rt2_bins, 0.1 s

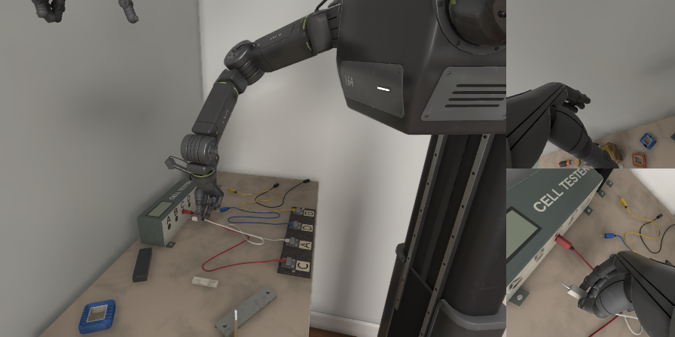R 411 -251 72, 18 36 -91, -37 -84 -40, 5, tips 12 29 105, 20 47 106, 5 46 105, -8 34 48, -18 34 44. L 511 -14 531, 0 0 -100, -100 0 0, 81, tips 13 10 103, 18 -89 104, 3 -90 105, -11 -90 102, -24 -88 86. Base. Camera 336 434 487, -9 -92 -37, -100 9 1

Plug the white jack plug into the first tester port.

0 134 127 124 134 127 128 255 128 128 128 128 128 128 128 128 128 128 128 128 128 128 128 128 128 128 128 128 128 0 128 128 128 128 128 128 128 128 128 128 128 128 128 128 128 128 128 128
